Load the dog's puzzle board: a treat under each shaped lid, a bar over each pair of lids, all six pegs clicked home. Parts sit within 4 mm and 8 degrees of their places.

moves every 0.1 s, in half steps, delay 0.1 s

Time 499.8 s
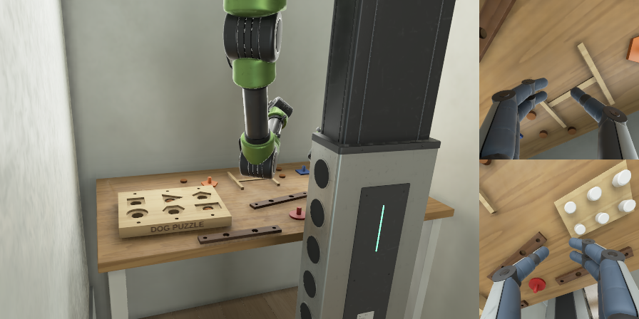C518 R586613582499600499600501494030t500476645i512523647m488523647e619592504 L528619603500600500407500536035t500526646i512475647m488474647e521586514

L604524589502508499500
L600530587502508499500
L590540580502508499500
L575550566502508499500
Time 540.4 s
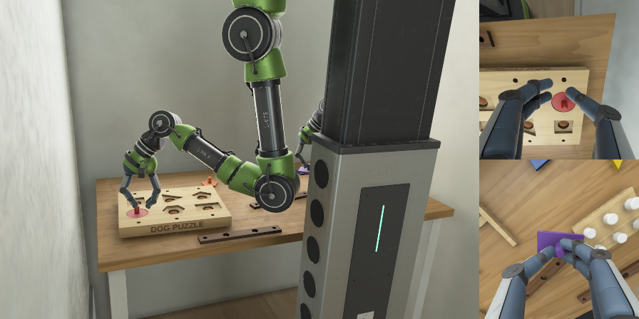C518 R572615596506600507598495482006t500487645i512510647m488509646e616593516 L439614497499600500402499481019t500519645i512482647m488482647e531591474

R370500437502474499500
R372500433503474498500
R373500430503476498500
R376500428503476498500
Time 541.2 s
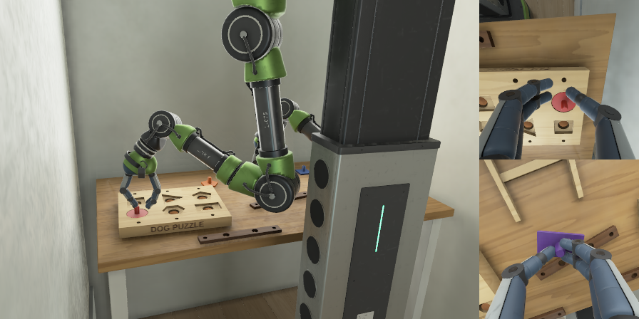C518 R531615575508599512599491510006t500487645i512510647m488509646e607592522 L439614497500600500402500481019t500519645i512482647m488482647e532590473

R390500410502476496500
R392500406502474496500
R394500402502474496500 L503498500
R397500400499476496500
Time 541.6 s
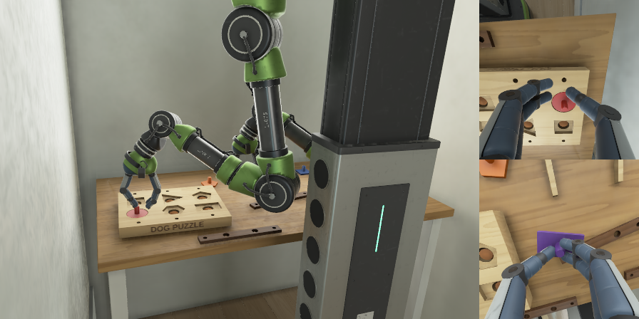C518 R512615561509599514596487523006t500487645i512510647m488509646e597590523 L439614497500600500402500481019t500519645i512482647m488482647e532590473

R402502396499476496500
R405504394499476496500
R412506393501476494500
R422508399500478497500
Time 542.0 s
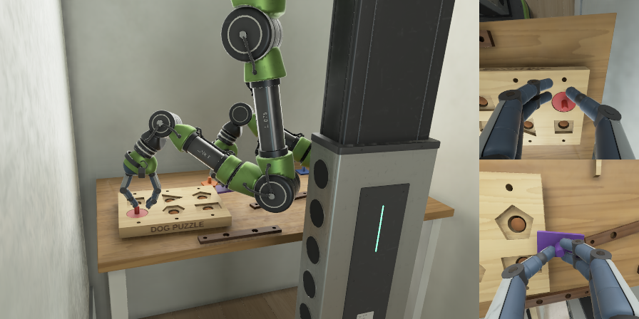C518 R495616545511598516592484537006t500487645i512510647m488509646e585587522 L439614497500600500402500481019t500519645i512482647m488482647e532590473

R439512418500482497500
R457514440499488498500
R478516464500492500500
R491516484
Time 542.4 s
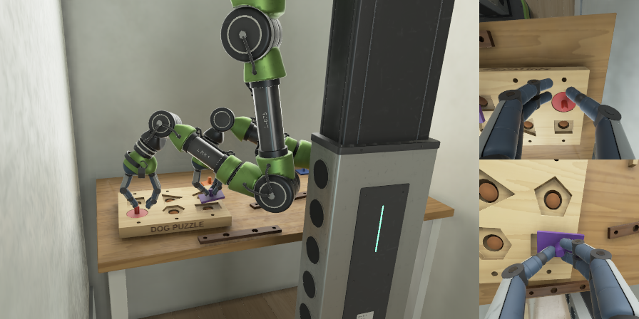C518 R484618530512598517587481546006t500487645i512510647m488509646e575583519 L439614497500600500402500481019t500519645i512482647m488482647e532590473

R500512493
R503508498
R502504499
hold
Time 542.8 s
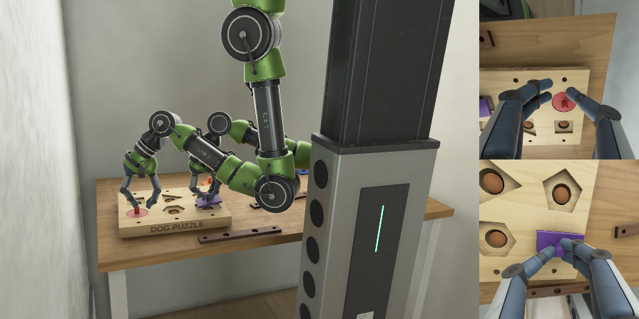C518 R483620528511598518586482548006t500487645i512510647m488509646e575583518 L439614497500600500402500481019t500519645i512482647m488482647e532590473

hold
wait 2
R503502498500502503500
R502506496501506504500
R502510493499506506500
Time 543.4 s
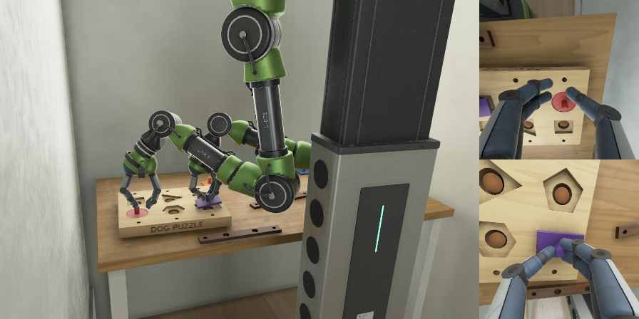C518 R482621528510598517586482547006t500487645i512510647m488509646e576583518 L439614497500600500402500481019t500519645i512482647m488482647e532590473

R500508490
R501508494492502506500
R504512502484502509500
R506514508478502511500
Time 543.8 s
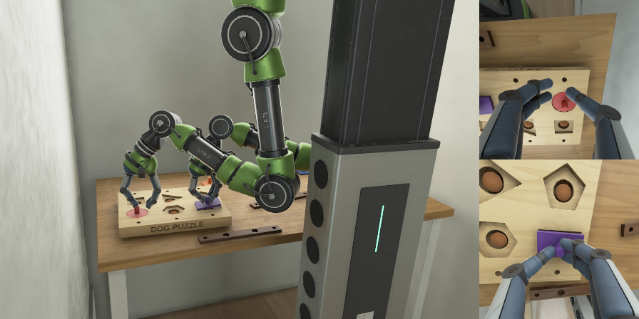C518 R482622527509598516588485545006t500487645i512510647m488509646e577584518 L439614497500600500402500481019t500519645i512482647m488482647e532590473

R507516510477500512500
R506512508481500512500
hold
hold
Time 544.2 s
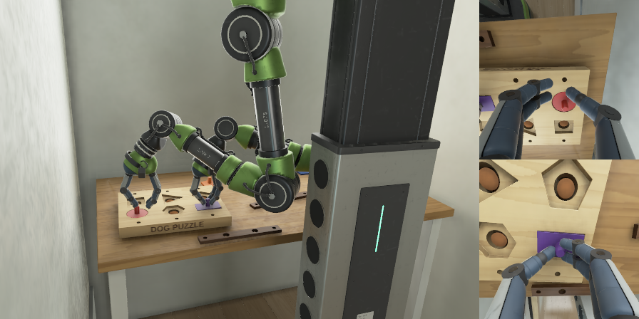C518 R483625529502600504589496546005t500487645i512510647m488509646e580585520 L439614497500600500402500481019t500519645i512482647m488482647e532590473

hold
hold
Rt500504499i500496499m500497499 L504498502t500502500i500498500m500498500
R503498500t500501500i500499500m500499500 L508498517500504500500
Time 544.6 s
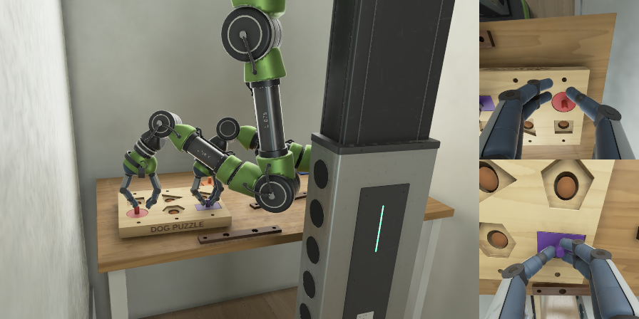C518 R483625529501600502589498546005t500487645i512510647m488509646e581586520 L439614497500600500402500481019t500519645i512482647m488482647e532590473

R503496500t500499500i500501500m500501500 L512498536500508500500
R503490500t500498500i500502500m500502500 L516498555500512500500
R503480500t500497500i500504500m500504500 L524498572500516500500
R508470507500502500500t500495500i500505500m500506500 L532498593500522500500
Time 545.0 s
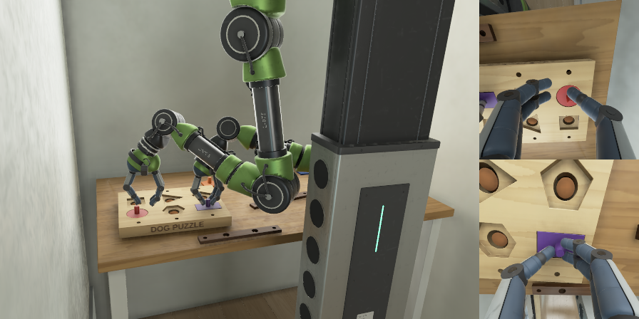C518 R483624529501600502589498546010t500484646i512512647m488512647e581585520 L441614505500600499401499487023t500521645i512480647m488480647e530591471

R518466517500504500500t500493500i500509500m500508500 L539500613502528499500
R540468540500512500500t500496500i500506499 L546500625502532499500
R562472563500518500500 L553500630502534499500
R581480582500522500500 L558498631502534499500
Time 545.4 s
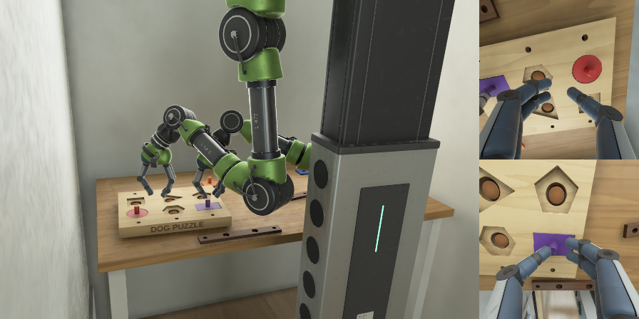C518 R486619533501600502590498543022t500479646i512519647m488518647e582586521 L446614521500600499400500501023t500521645i512480647m488480647e525591470

R596486591500526500500 L564498629502536499500
R604494592500526500500 L566498628502536499500
R607496590500528500500 L569500626503536500500
R612498586500528500500 L572500623502536499500
